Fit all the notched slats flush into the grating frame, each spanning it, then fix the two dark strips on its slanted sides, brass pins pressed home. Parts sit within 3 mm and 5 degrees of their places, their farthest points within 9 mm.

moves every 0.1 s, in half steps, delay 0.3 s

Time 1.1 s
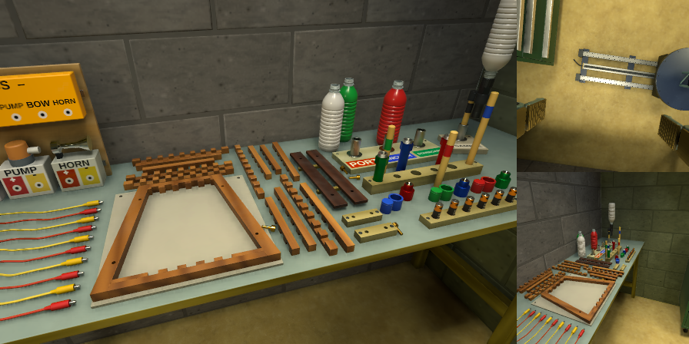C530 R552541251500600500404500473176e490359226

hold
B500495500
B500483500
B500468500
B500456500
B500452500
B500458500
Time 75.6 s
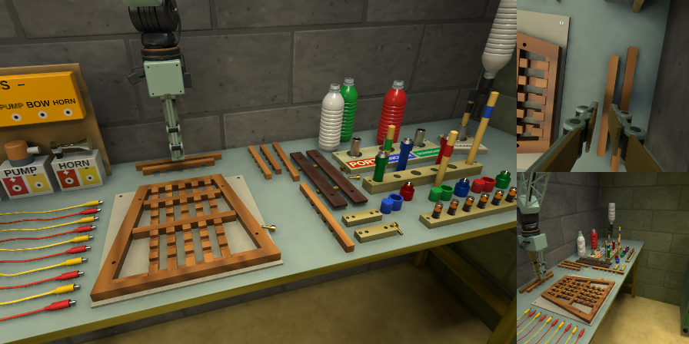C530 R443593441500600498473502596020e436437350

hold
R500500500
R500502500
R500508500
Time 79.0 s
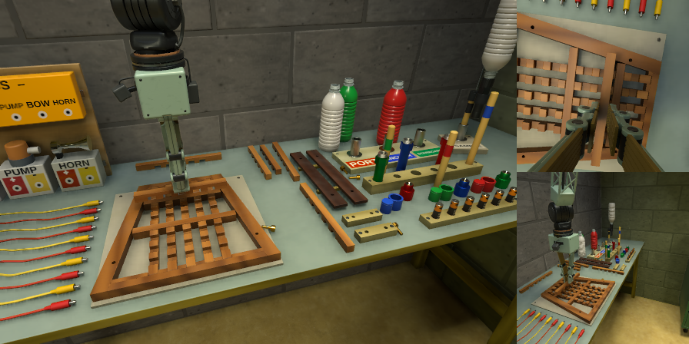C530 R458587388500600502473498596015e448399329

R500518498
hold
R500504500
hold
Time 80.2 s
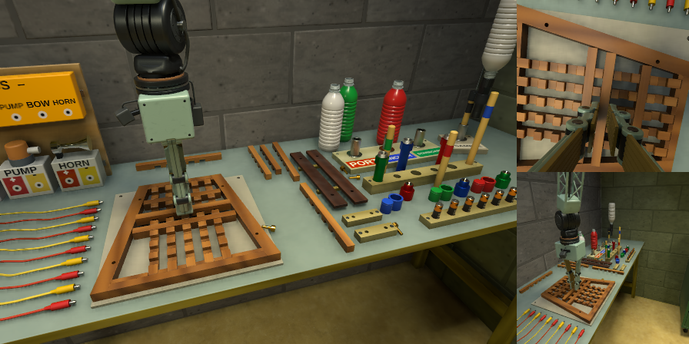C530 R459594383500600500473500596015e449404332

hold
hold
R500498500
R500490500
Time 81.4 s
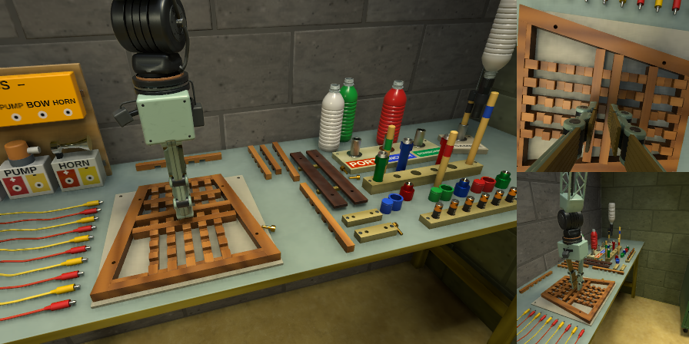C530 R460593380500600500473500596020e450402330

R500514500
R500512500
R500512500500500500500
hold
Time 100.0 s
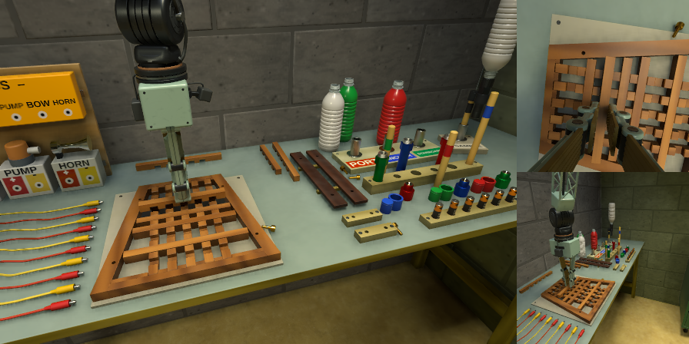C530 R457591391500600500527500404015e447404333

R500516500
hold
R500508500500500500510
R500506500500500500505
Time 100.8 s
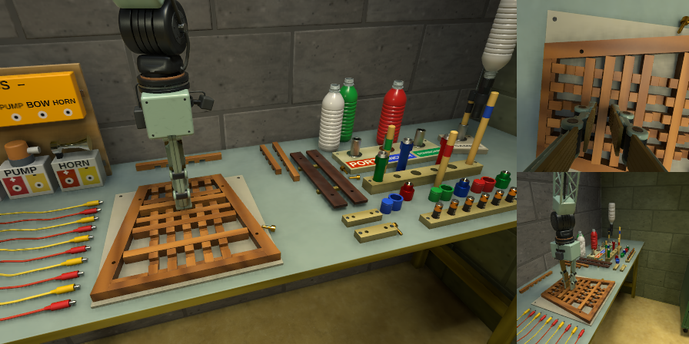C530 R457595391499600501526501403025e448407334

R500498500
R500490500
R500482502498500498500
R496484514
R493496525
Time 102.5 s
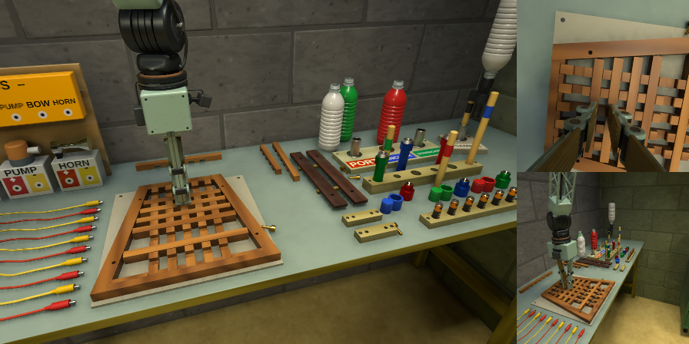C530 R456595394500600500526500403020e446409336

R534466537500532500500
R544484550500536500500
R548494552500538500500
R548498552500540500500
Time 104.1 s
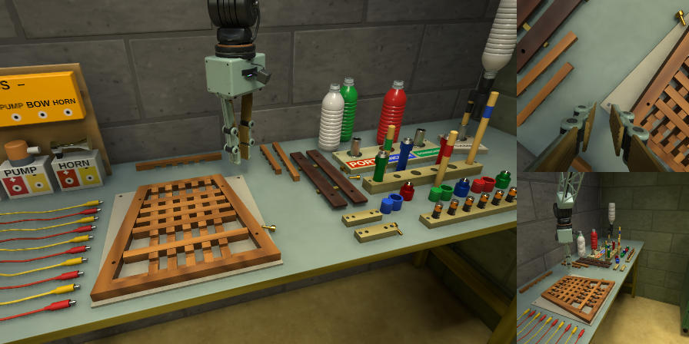C530 R490588431499600499432499427026e465432343

R546502552504538499500
R546506554504538499500
R544510550502536498500
R535522539502532498500
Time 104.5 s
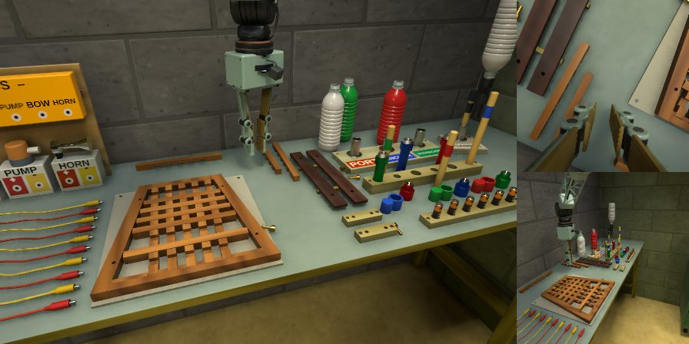C530 R500588443499600499414498449026e470445346

R525534527504526497500
R512530514504516497500
R503518506
R500508500
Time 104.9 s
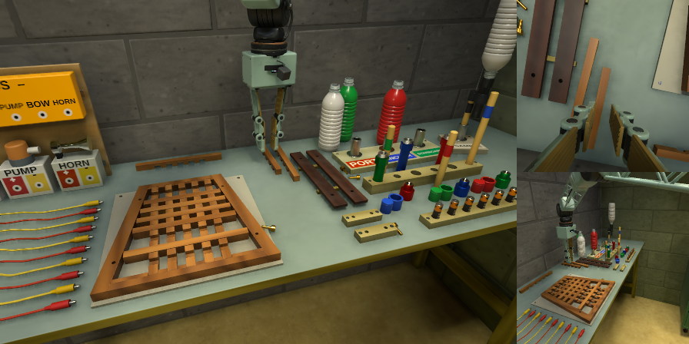C530 R507592451499600499404499471026e474462349

hold
hold
hold
R498508500
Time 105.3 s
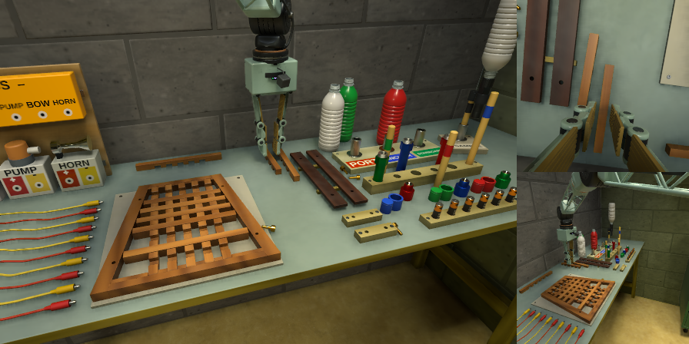C530 R508595451500600500404500473026e474463349

R498516500
R498520500
R500514500
hold
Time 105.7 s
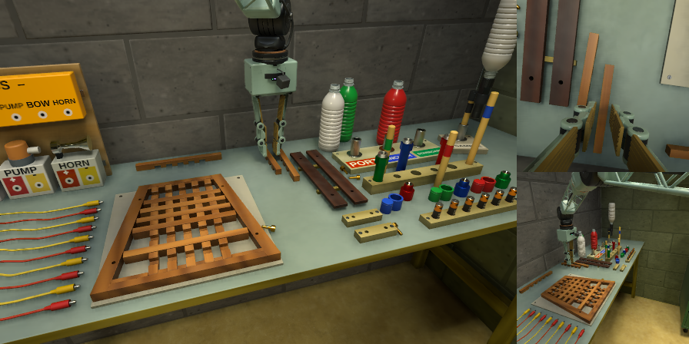C530 R508596451500600500404500473026e474463349

R502502502
R500500502500500500474
hold
R500500500
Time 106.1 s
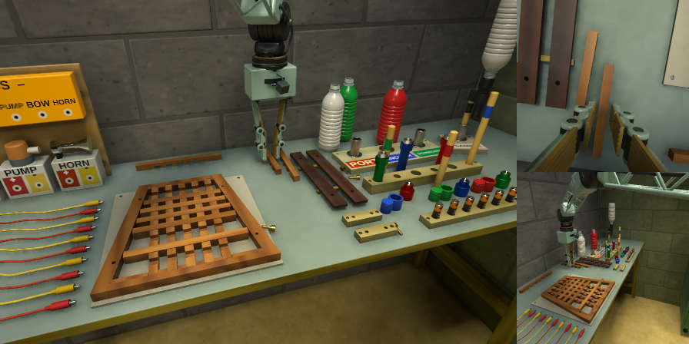C530 R508598451500600500404500473026e474465349

hold
hold
hold
R500500500
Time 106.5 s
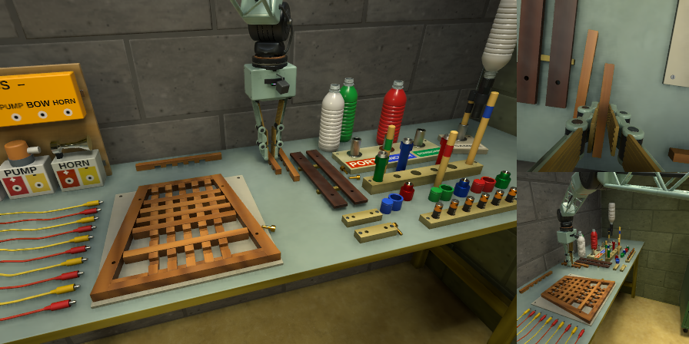C530 R508598452500600500404500473015e474465349

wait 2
R500482500
R498462500500502500500
R495444495500512500500
R486448486500522502500
R473458476498530502500
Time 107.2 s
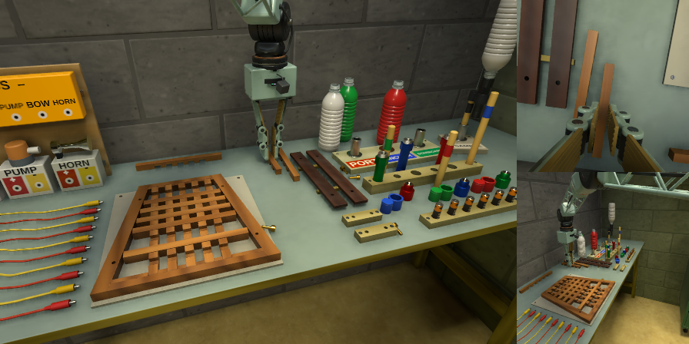C530 R508598451500600500404500473015e474464349

R460472467498536500500
R452490462498538500500
R451496459498536502500
R451498459498536502500
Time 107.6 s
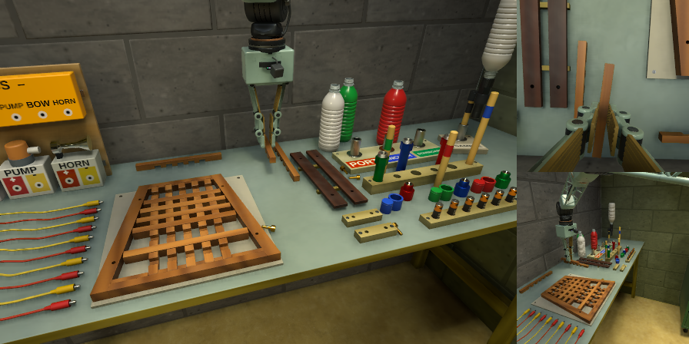C530 R504586448500600501400500491015e471447346

R451500459496536501500
R451498459498536502500
R452500462498536502500
R451500459498536502500
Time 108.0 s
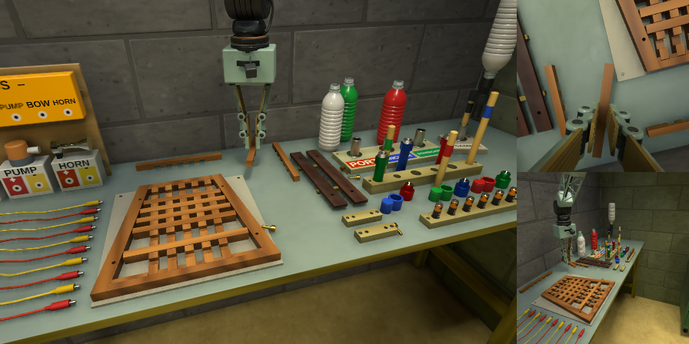C530 R493586439501600501402500518015e465434344

R450500461498536502500
R451498459496536501500
R453498460498536502500
R451500459498536502500
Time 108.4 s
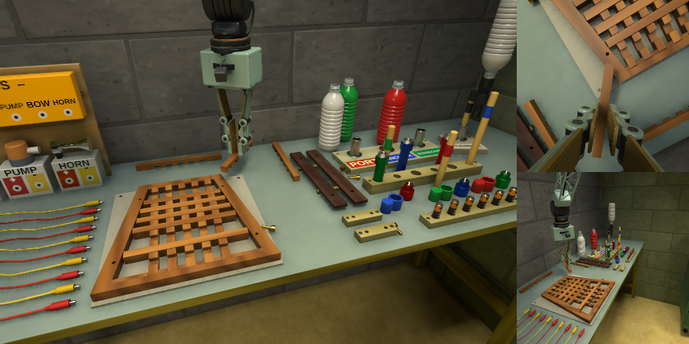C530 R483586431501600501410500544015e459425341

R451498459498536502500
R450498461498536502500
R452500462498536502500
R451500459498536502500
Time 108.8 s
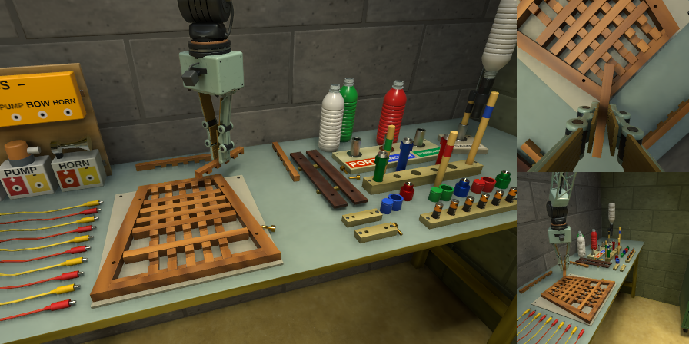C530 R474586423501600501423500564015e455419339

R451500459498536502500
R453504460498538502500
R454508462498536502500
R463520471498532502500
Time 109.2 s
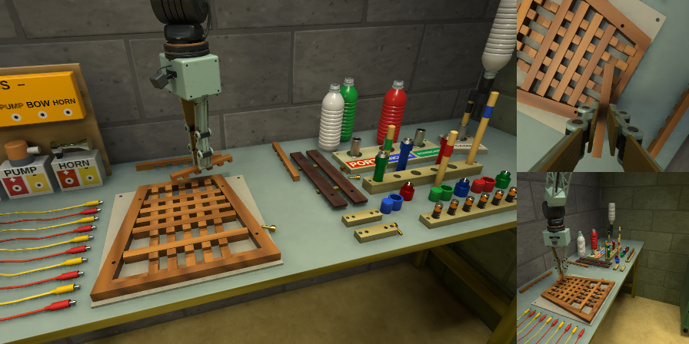C530 R462586414501600501446499584015e447411336

R476526481498526502500
R489526493498516502500
R496518498
R500508500
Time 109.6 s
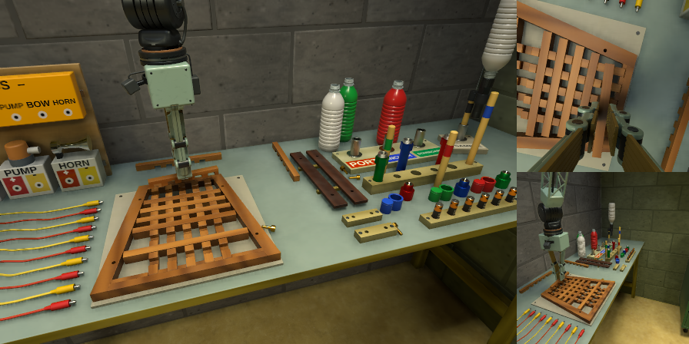C530 R454588407501600501469499595015e443409336

hold
hold
hold
R500510500
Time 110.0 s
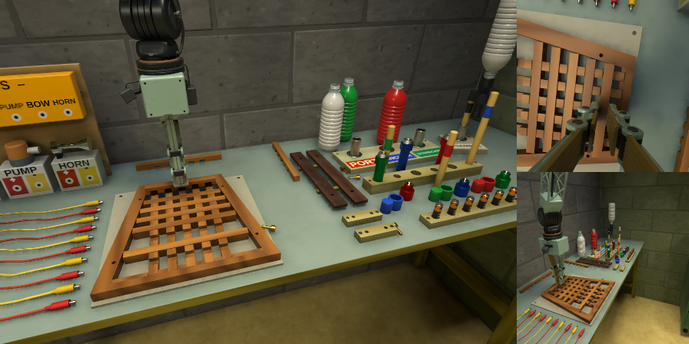C530 R453592406500600500473500596015e443411338

R500518500
R500520500
R500512500
R500510500
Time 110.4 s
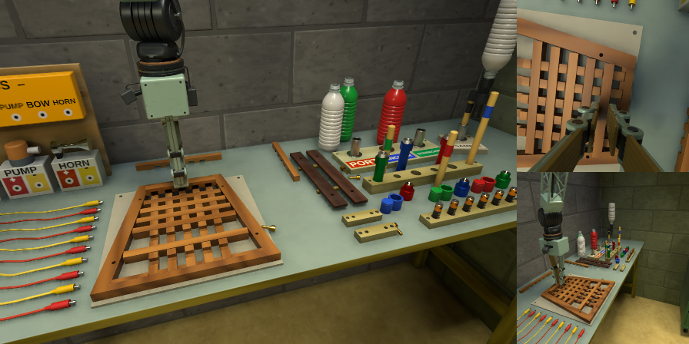C530 R453593406500600500473500596015e443412338

R500508500500500500510
R500506500500500500505
hold
hold
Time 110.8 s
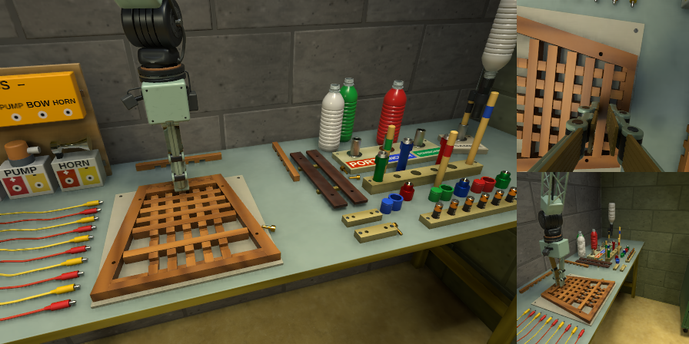C530 R453595406500600500473500596016e443414339

hold
hold
R500498500
R500490500
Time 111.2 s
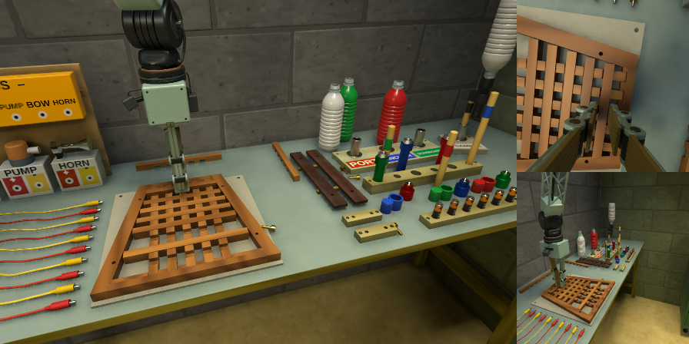C530 R453595406500600500473500596020e443414339

R501482496
R504484486
R507494477
R506506483
R501512492
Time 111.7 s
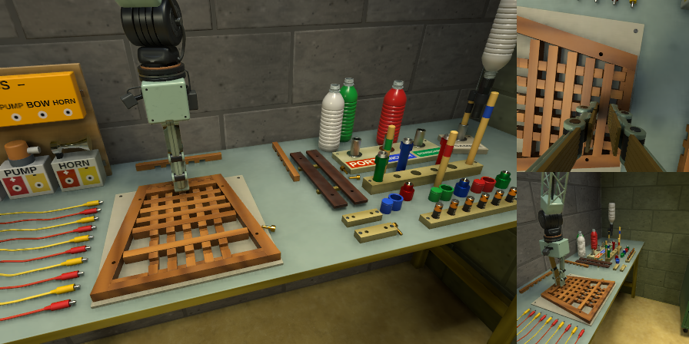C530 R453593406500600500473500596020e443412338

R500514500
R500514500
R500514500
R500516500
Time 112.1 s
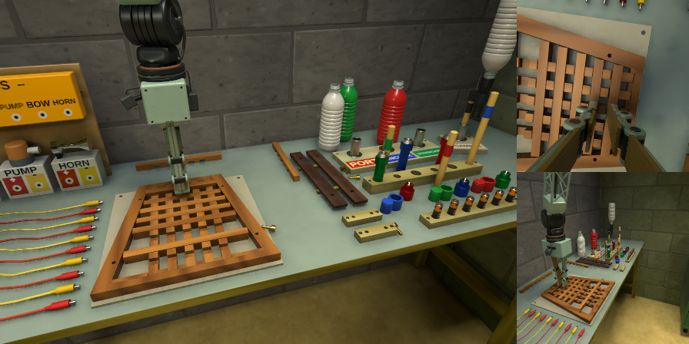C530 R454594403500600501473499596020e444412338

hold
hold
R504492501500494500500
R507474505500488500500
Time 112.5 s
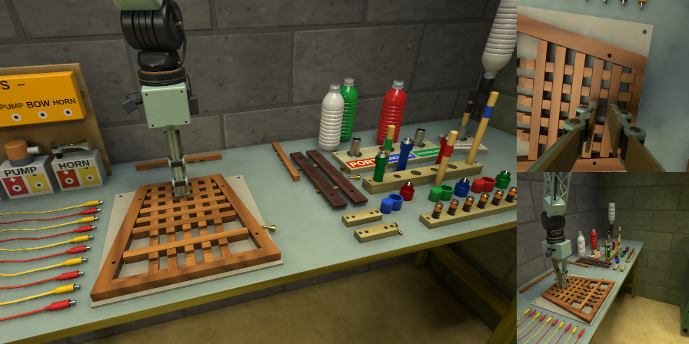C530 R454595403500600500473500596020e444413338

R524462517500478500500
R543466530500468500500
R555484539500464500500
R559494542500464500500
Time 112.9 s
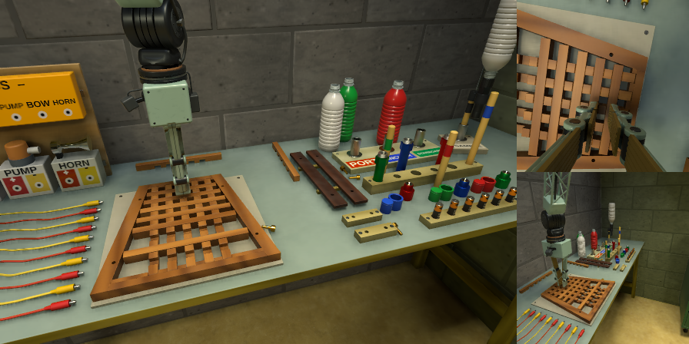C530 R455592403500600500467500595020e445410336

R559500544500464500500
R561500544500462500500
R559500542502462498500
R559502542502464498500
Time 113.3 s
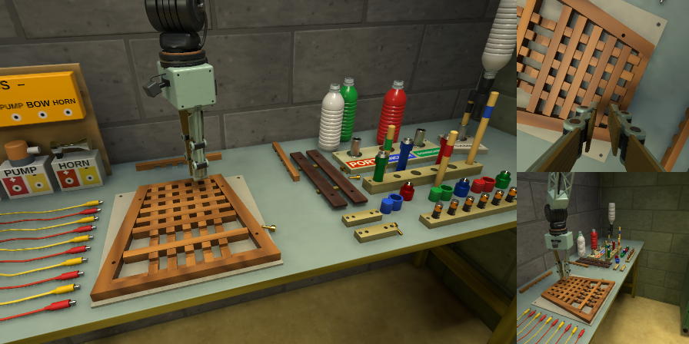C530 R466589412500600499444500583020e453415338

R559500542502464498500
R559502544502464498500
R559500544504462499500
R559502542504462499500
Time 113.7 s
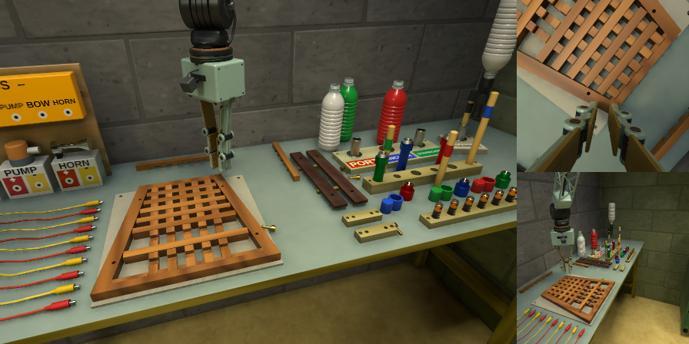C530 R479588421499600499423500564020e460423340

R559502542502464498500
R561500542502464498500
R561502544502464498500
R559502544504464499500
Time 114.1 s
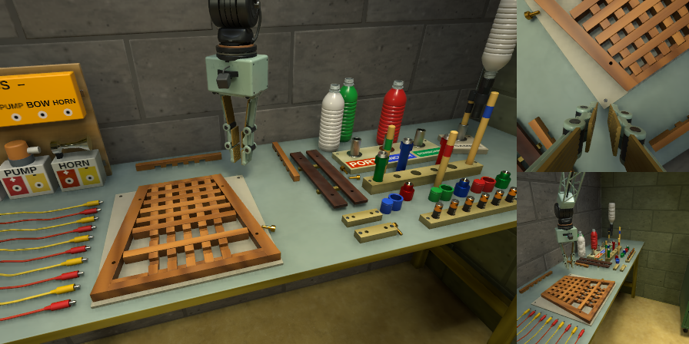C530 R491589430499600499408500540020e467432342

R559502544504464499500
R559502542504464499500
R559506544502462498500
R555512541502464498500
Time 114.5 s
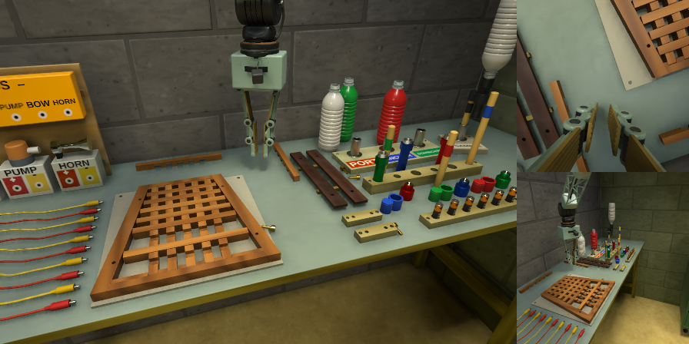C530 R504589439499600499401499514020e474444344

R542522532502470498500
R528530520504476499500
R513528512504486499500
R503520504
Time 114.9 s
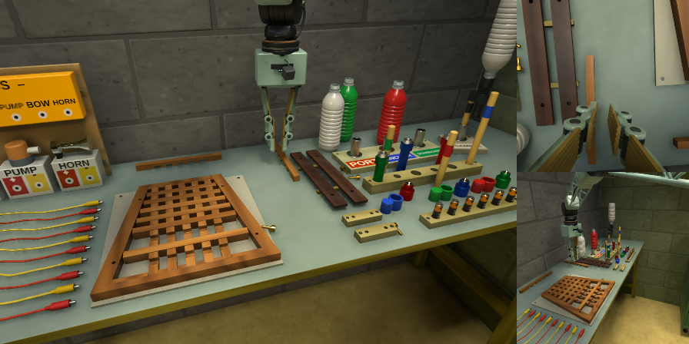C530 R516590447499600499401499487020e479461347

R500508502
R500502502502500498500
R500500500
hold
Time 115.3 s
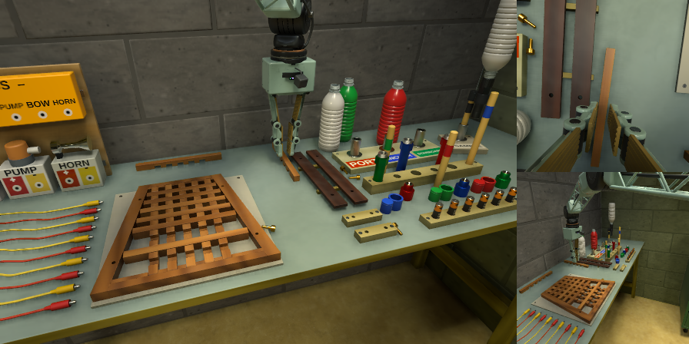C530 R518595449499600500402499479020e480466347

R500500500
R500508500
R500514500
R500516500
